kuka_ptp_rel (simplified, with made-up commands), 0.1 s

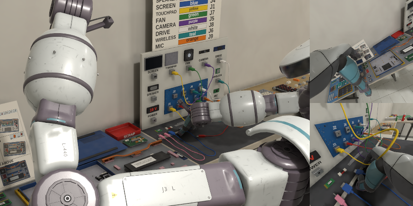R joints 103 43 -89 88 26 -78 144, 937 -306 6, 57 13 -81, 25 -97 2, 18, tips 24 31 134, 25 84 135, 9 55 93. L joints 129 77 -55 110 86 -98 30, 609 461 482, 0 0 -100, -100 0 0, 119, tips 21 14 152, 30 -130 154, 6 -130 154. Torso joints 380. Base. Camera -397 959 887, 72 -58 -38, -63 -78 1

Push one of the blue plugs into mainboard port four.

R: PTP_REL {A1 -0.14, A2 -0.61, A3 0.35, A4 -0.44, A5 0.25, A6 -1.62, A7 0.97}
R: GRIP(17.6)
